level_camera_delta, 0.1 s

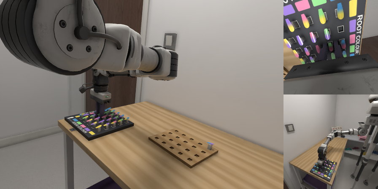R -174 351 818, 1 100 0, -70 0 72, 22. Base. Camera 382, 2 27 96, 100 -9 0

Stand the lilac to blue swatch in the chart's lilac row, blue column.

R500485500 B500500500
